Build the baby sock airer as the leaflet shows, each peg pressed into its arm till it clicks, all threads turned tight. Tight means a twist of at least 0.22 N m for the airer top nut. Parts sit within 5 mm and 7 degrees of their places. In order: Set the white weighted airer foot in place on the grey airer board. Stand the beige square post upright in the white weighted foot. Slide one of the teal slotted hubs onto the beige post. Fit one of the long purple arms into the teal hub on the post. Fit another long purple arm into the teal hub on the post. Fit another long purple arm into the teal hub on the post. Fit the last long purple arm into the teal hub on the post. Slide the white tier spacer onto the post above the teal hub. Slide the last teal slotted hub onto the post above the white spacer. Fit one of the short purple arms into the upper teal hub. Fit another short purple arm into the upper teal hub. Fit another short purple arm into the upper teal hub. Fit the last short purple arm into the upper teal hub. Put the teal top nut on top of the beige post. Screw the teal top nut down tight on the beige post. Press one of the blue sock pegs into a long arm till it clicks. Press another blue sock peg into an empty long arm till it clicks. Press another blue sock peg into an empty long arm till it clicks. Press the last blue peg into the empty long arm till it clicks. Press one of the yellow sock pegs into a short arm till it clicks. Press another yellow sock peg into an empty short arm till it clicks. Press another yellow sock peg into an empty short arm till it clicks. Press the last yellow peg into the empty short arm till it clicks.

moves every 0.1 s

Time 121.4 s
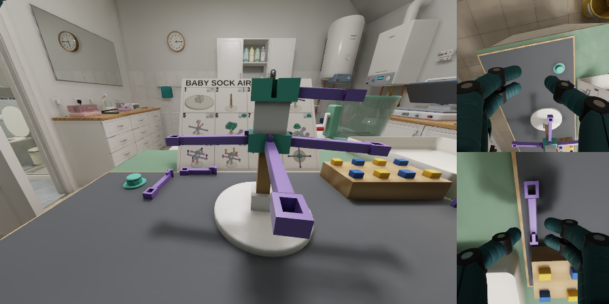C521 R609533302500600500400500500027t500477646i512522646m488522646e636455235 L412474308501600500517500599028t500523645i512478646m488478647e377434245 E500520

L467497501500474501500
L482498501500486501500
hold
L500500500500500500500
L501500500500500500500
hold
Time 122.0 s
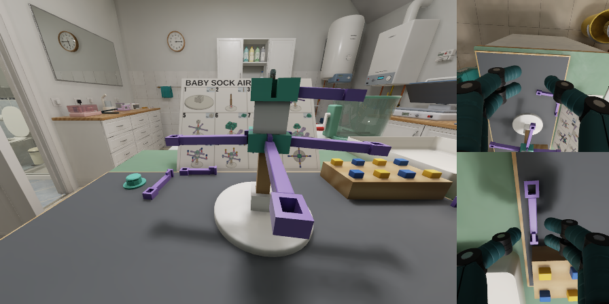C521 R609533302500600500400500500027t500477646i512522646m488522646e636455235 L406474308500600500499500600028t500523645i512478646m488478647e375435242 E500520

R500502500
R500513500 L500500500
R499525499
R499527499500501500500
R500521500
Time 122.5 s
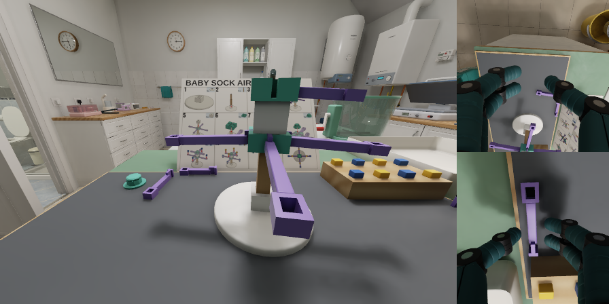C521 R609541302500600500400500501027t500477646i512522646m488522646e636458237 L406474308500600500499500600028t500523645i512478646m488478647e375435242 E500520

R500511500
R500504500
hold
hold
Rt500504500i500496500m500496500
Rt500505500i500495500m500495500
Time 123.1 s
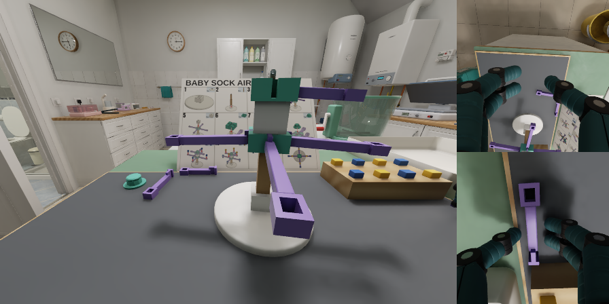C521 R609544302500600500400500501026t500478646i512521646m488521647e636459237 L406474308500600500499500600028t500523645i512478646m488478647e375435242 E500520

Rt500505500
Rt500505500i500495500m500495500
Rt500505500i500495500m500495500
Rt500505500i500495500m500495500
Rt500505500i500495500m500495500
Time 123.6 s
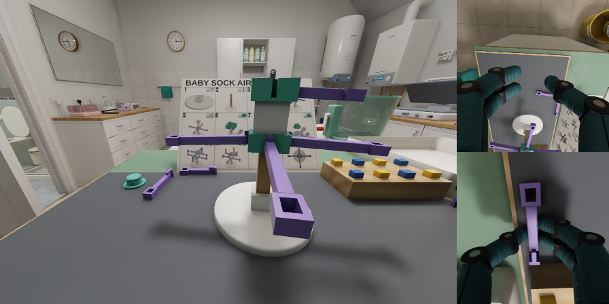C521 R609544302500600500400500501011t500486646i512514647m488514647e636459237 L406474308500600500499500600028t500523645i512478646m488478647e375435242 E500520

Rt500501500i500495500m500495500
Rt500505497i500496498m500496498
Rt500514493i500490495m500490495
Rt500523488i500485492m500484492
Rt500524487i500483492m500483492
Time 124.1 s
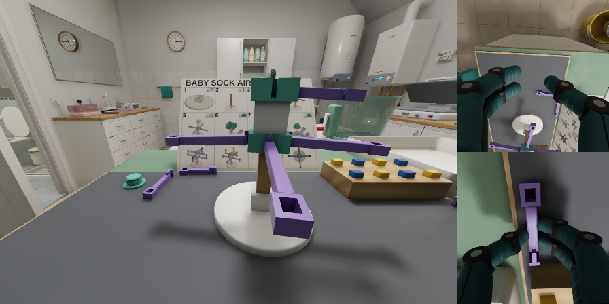C521 R609544302500600500400500501006t500488645i512511646m488511646e636459237 L406474308500600500499500600028t500523645i512478646m488478647e375435242 E500520

R499498500t500523488
R495489499
R487477499
R475468498500501501500
R464463497
